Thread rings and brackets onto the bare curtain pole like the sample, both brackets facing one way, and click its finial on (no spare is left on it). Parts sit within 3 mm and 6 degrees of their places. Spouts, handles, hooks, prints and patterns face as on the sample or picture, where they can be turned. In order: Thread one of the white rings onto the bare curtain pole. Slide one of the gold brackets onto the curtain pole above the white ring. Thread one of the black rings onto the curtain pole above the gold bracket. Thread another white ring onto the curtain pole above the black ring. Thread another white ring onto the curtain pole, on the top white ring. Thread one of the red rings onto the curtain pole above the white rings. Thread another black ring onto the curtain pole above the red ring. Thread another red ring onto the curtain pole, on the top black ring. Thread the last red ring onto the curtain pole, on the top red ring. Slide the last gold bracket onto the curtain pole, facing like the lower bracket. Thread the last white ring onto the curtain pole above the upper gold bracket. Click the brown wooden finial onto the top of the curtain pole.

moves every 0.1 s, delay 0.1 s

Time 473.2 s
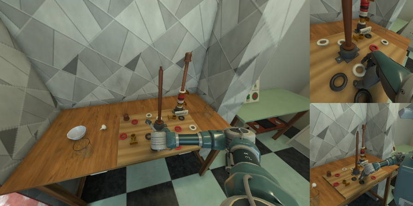C535 R510643352472590534577500563044t515507624i515587625m506544575r490540566l479539560e583590307 E475535

Ri499500500
hold
Rt499503500i499497500
R500501500t500505500i500494500
R501500500
hold
R500500499t500505500i500495500
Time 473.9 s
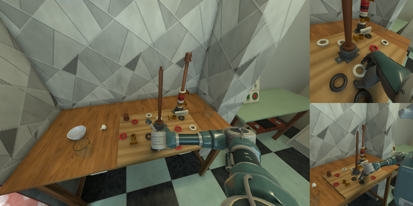C535 R510643352472590534577500563039t516509624i515582625m506544575r490540566l479539560e584590306 E475535

Ri500495500
Rt500505500i500495500
Rt499504500i500495500
R499500499t499504500i500495500
Rt499504500i500495500
Rt499505500i500495500
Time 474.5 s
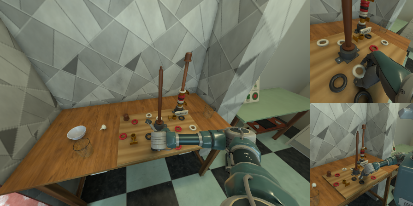C535 R510643352472590534578500563033t516512624i515578625m506544575r490540566l479539560e584590306 E475535

Ri500495500
Ri500499500
R500499499t500504500i500496500m500500499r500500499l500500499
R500496499t500508499i501492498m500500497r500500497l501500497
R500487500500499500500t500509499i501491498
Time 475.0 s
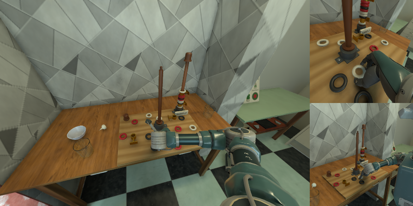C535 R510642352473590534578500563030t515514625i515575626m506544574r490540565l479539559e584590306 E475535

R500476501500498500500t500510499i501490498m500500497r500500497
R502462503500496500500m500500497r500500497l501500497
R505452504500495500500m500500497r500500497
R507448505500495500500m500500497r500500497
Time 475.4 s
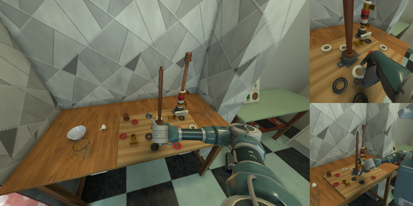C535 R511628354471590532574500567030t515514624i515574625m506544570r490540562l479539555e587583307 E475535

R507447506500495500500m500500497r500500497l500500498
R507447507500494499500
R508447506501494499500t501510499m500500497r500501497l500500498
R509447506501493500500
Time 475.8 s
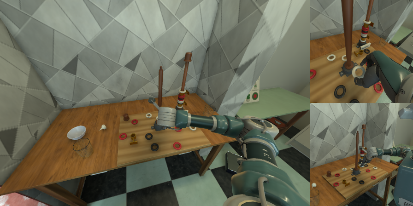C535 R515606357469590530569500573019t515521624i516567624m506544566r491540559l479539553e592573306 E475535

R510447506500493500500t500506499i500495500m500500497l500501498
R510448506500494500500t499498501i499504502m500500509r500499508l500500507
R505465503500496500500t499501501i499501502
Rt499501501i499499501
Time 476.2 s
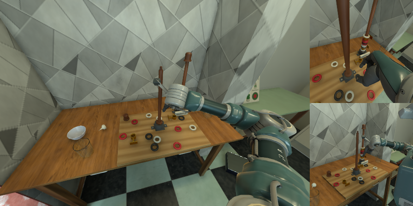C535 R518586359466590527562500578017t515523624i515567625m506543571r491540564l479539558e595567304 E475535

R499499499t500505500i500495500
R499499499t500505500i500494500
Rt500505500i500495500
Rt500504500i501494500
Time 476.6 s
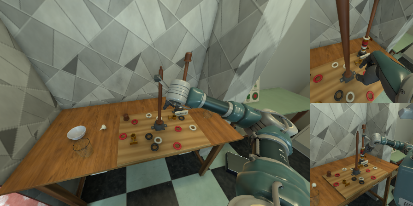C535 R518585359466590527562500579009t515529624i515561626m506544574r491540566l479539560e595566304 E475535

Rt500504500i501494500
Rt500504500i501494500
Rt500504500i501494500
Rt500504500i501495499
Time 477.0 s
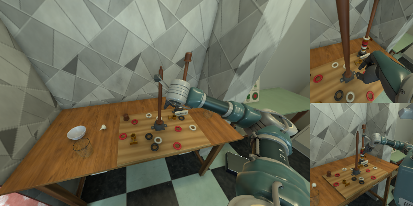C535 R518585359466590527562500579001t515534624i516554626m506544574r491540566l479539560e595566304 E475535

R500500498t500501500i500499500
R506506500500499500500t500495500i498512500
R515515502t500488500i498518500
R526524504500498500500t500484500i499521499
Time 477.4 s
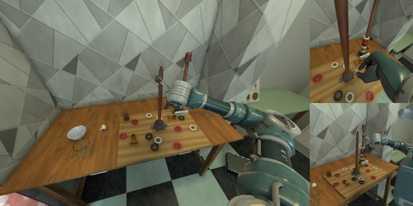C535 R521589360465590527561500579007t515531624i516561626m506544574r491540566l479539560e598566301 E475535

R534532506500497500500t500482500i500520500
R539535507501497500500t500482500i500519500
R541536507501496500500t500486500i500514500
R541535507500495501500
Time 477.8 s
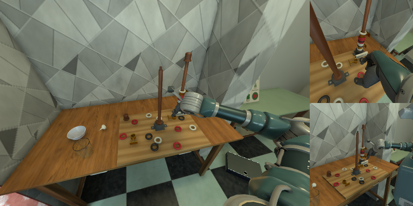C535 R534601363464590526558500581036t515512625i515582626m506544574r491540566l479539560e607563290 E475535

R541535508500495501500
R540536508500495500500
R539537508501494500500
R538537508501494501500
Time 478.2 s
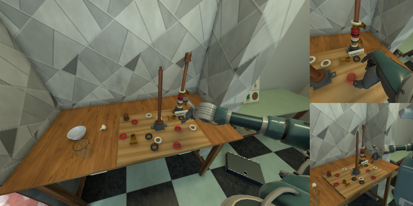C535 R554619367462590522551500586045t515506624i515587625m506544574r491540566l479539560e615555276 E475535

R536538508500495501500
R531536508500496500500
R525532507501496500500
R516523504
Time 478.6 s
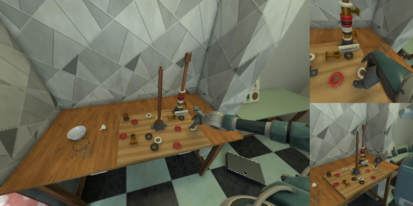C535 R567634371459589520545500590045t515506624i515587625m506544574r491540566l479539560e615554276 E475535

R509515502500499500500
R504508500
R501503500
R500501499
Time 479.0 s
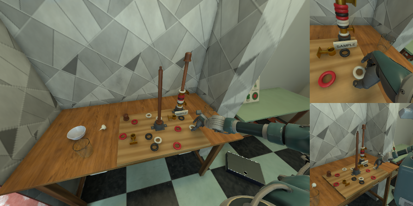C535 R570638372459589519544500590045t515506624i515587625m506544574r491540566l479539560e614555277 E475535

R499500499
hold
hold
R500505498t500502500i500498500
R500510498t500505500i500495500
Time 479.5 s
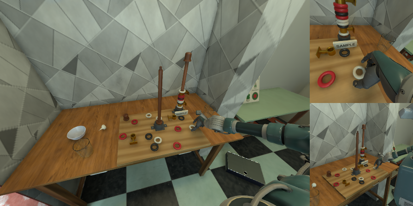C535 R570639372459589519544500590045t515506624i515587625m506544574r491540566l479539560e614556277 E475535

R500511498
R500507499t500504500i500495500
R500503499t499500500i500499500
Rt500505500i500494500m500500499r499501499l500500499
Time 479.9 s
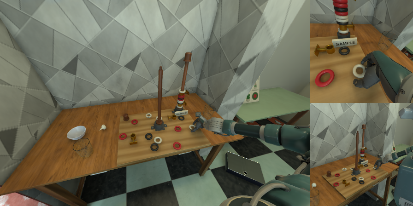C535 R570642372459589520544500590039t516509624i516583625m506544574r491540566l479539560e614557278 E475535

Rt500510499i500490499m500500497r500500497l500500497
Rt500512499i500488499
Rt499512499i500488499m500500497r500500497l501500497
Rt499509499i500491499m500500497r500500497l501501498
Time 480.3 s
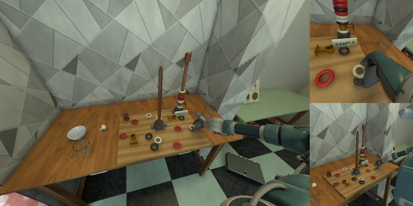C535 R571642372459589520544500590030t517516624i516577625m506544572r490540563l479539557e614557278 E475535

R499503497500500500500t499506500i500492500m500500497r500500497l501501498
R499502497t499507499i500492499m500500497r500500497l500500498
R499501498t499508499i500491499m500500497r500500497l500500498
Rm500500497l500500498
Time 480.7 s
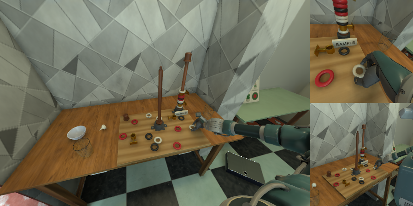C535 R571642372459589520544500590029t516517624i515577625m506544568r491540560l479540554e614557278 E475535

R500500498i501490499m500500497r500501498l500501498
Rm500500497l500501498
hold
R499500498m500501498r499501499l500501499
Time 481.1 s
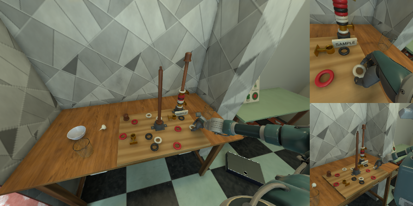C535 R571642372459589520544500590029t516517624i516576625m506544564r491541557l479541552e614557278 E475535

R499497498
R498486498
R496473499500499500500r500501499
R490460498
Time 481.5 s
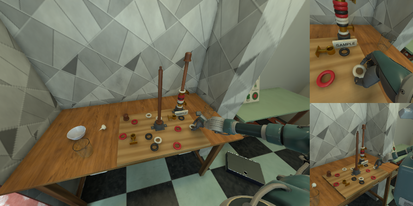C535 R570639372459589520544500590029t515516624i516576625m506545563r490541557l478542551e614556277 E475535

R483451498
R478447498e503496492
R475448498t501509500r500501499e501499496
R473449498e500501500
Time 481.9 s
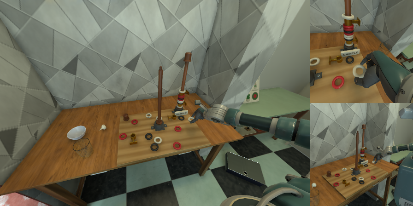C535 R563619371459589519543500590029t515516624i516576625m506545563r490542556l478542551e616552273 E475535

R473450498
R474449499
R475448498
R476447498
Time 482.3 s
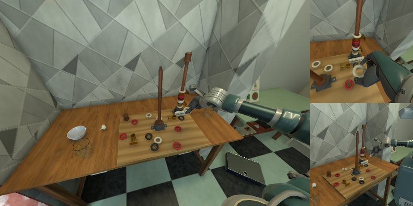C535 R552598371459589519543500590029t516516625i516576625m506545563r490543556l478542551e615553275 E475535

R477447498
R478447498
R478447497
R479447497501500500500
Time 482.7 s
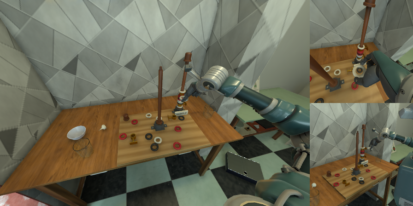C535 R543575370459589519543501590029t516516625i516576625m506545563r490543556l478542551e611558283 E475535

R479447497
R478446497
R477447497500499499500
R476448497
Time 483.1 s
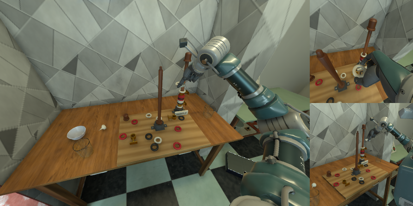C535 R533550369459589519542500591029t516516625i516576625m506545563r490543556l478542551e596560303 E475535

R475449497
R475455498e471473521
R477464500500499500500e481471511
R483476501e488477505
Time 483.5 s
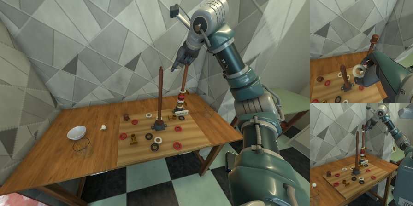C536 R524533369459589519541500591029t516516625i516576625m506545563r490543556l478542551e585553312 E475535

R488486501e492487503
R493494501e498493500
R496497500e502496498
R498499499
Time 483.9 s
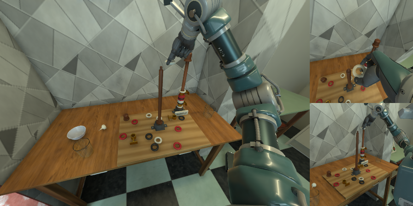C535 R520528370459589518541500591029t516516625i516576625m506545563r490543556l478542551e581545314 E475535

hold
hold
Rt502509499i500492499
R497499499
R489499502
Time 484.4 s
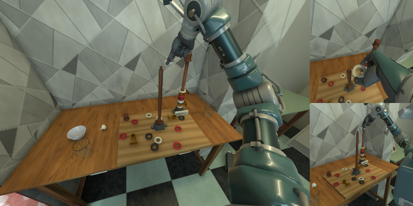C535 R520528370459589518541500591029t517516625i515576625m506545563r490543556l478542551e580545314 E475535

R480501506
R476507508
R478513507t499509498
R487519504
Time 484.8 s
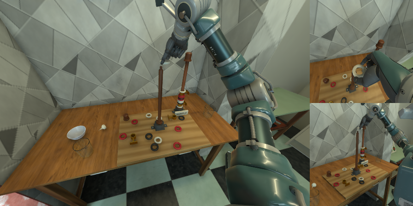C535 R512530374459589518541500591029t517516625i515576625m506545563r490543556l478542551e575545317 E475535

R495523500
R500528498
R500532498
R500542498
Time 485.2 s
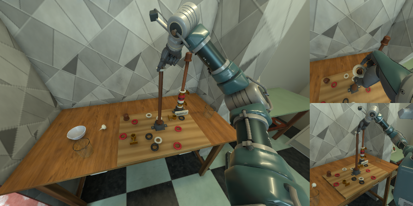C535 R510541375459589518541500591029t516516624i515576625m506545563r490543556l478542551e579551316 E475535

R500551498
R500555498
R499556498
R499556498
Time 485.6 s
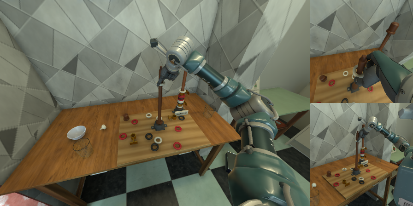C535 R510562375459589518541500591029t516516624i515576625m506545563r490543556l478542551e586560311 E475535

R499556498
R499555498
R500555498
R500556498
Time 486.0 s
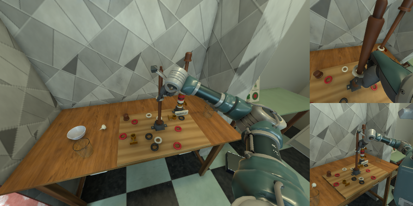C535 R510586374459589518541500591029t516516624i515576625m506545563r490543556l478542551e591567307 E475535

R500556498
R499556498500499501500
R499555498
R499549499
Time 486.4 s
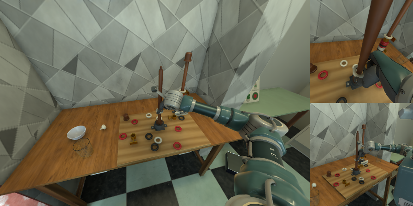C535 R510607374459589518541500591029t516516624i515576625m506545563r490543556l478542551e593572305 E475535

R499541499
R500529498
R500518498t499508499i502491499
R500509499
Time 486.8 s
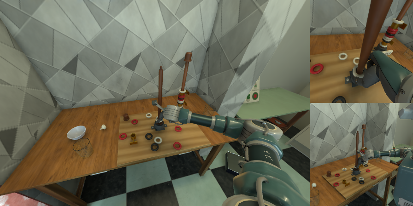C535 R510625374458589518540501592029t516516624i515576625m506545563r490543556l478542551e593577303 E475535

R499504499
hold
hold
hold
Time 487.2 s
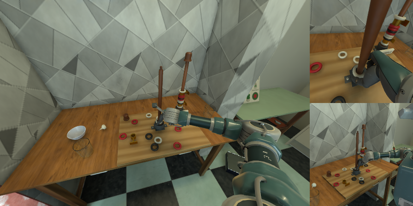C535 R510628374458589518540500592029t515516624i516576626m506545563r490543556l478542551e593578303 E475535

R500499500
R501499501
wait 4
Rt501509499i500491498
hold
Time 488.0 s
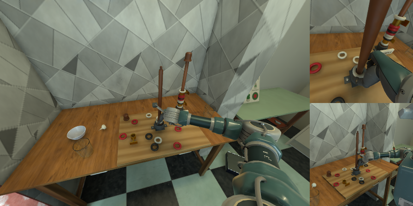C535 R510628375458589518540500592029t515516624i516576626m506545563r490543556l478542551e593578303 E475535

hold
hold
R499500499t500505500i500495500
R499501499t500501500i500499500
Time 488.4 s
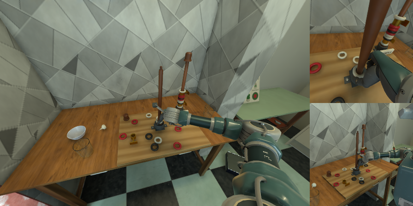C535 R510628375458589518540500591029t516516624i515576625m506545563r490543556l478542551e593578303 E475535

R499502499t500499500i500501500
Rt500498500i500501500
Rt500498500i501502500
R501499498t500497500i501503500
R505495496t500496500i500504500
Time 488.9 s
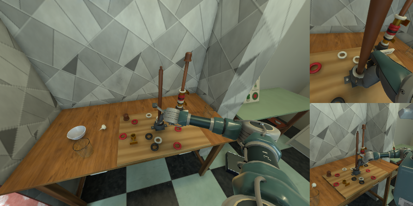C535 R510629375458589518540500592033t516514624i515578625m506545563r490543556l478542551e593578303 E475535

R510490492501501500500t500497500m500499505r500499502l500499503
R514485482501506500500i499502500m500498507r500498506e511487492
R512482472500512500500m500498508r500499504l501498506
R499483464500516500500t499500500i500501500m500500506r500499507
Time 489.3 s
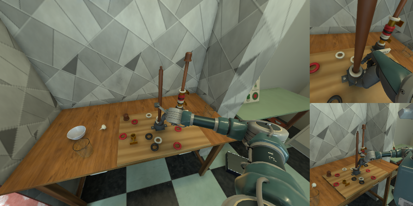C536 R514626372459589520543500590037t516511624i515582625m506544567r490542558l478541553e596575301 E475535

R485488460500518500500m500501504l500500503
R469494464500518500500m500501503r500499505l500500502
R457499471499517500500l500500502
R449505480499516500500e438519536
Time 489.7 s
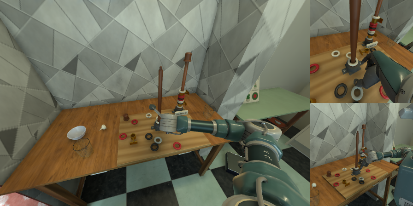C535 R509621358465589529564500577038t515511624i515582625m506544573r490540565l478540558e590579306 E475535

R446510488500515500500e431507535
R447513493500516499500e429497531
R448516494500517499500e428493525
R451517496500517500500e430492517
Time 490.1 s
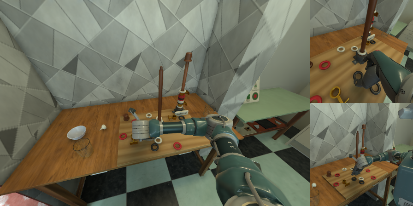C535 R486626352474589537582500557038t515511624i515582625m506544574r490540566l479540559e554582322 E475535

R456518496500517500500e436491510
R466516496500515500500e447493504
R475513496500512500500e461494501
R485510497500509500500e475497499
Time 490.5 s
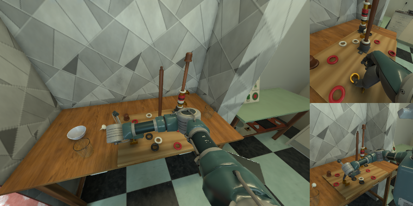C535 R471632351483589542592499539038t515511624i515582625m506544574r490540566l479540559e536580324 E475535

R492506498500506501500e484498499
R497504498e493497500
R499502499e497495501
Re498496501
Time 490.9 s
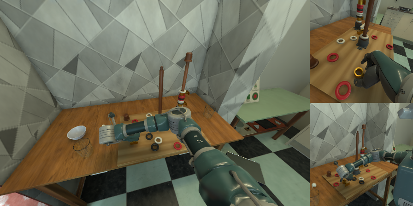C535 R467635351486589544595500530038t515511624i515582625m506544574r490540566l479540559e528578324 E475535

hold
hold
hold
R499507499t500505500i500495500e497498500
